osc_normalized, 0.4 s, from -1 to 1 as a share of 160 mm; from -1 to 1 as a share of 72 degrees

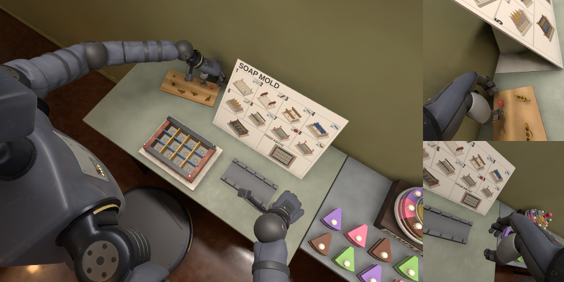R 440 -372 198, -1 0 -100, 100 -1 -1, 36, tips 15 21 125, 24 72 126, 6 72 126, -10 40 66, -21 39 59. L 654 165 49, 0 0 -100, -78 63 0, 39, tips 15 -19 125, 23 -73 126, 7 -73 125, -10 -40 66, -21 -39 59. Base. Camera 200 -334 1054, 25 28 -93, 75 -66 1

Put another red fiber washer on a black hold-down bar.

[0.000, 0.000, 0.000, 0.000, 0.000, 0.000, 0.25, 0.000, 0.000, 0.000, 0.000, 0.000, 0.000, 0.000, 0.000, 0.000, 0.000, 0.000, 0.000, 0.000, 0.000, 0.000, 0.001, 0.001, -0.037, 0.000, 0.000, 0.000, 0.40, 0.000, -0.039, 0.002, 0.000, 0.028, 0.003, 0.000, 0.032, 0.000, 0.000, 0.000, 0.000, 0.000, 0.000, 0.000, 0.000, 0.000, 0.000]
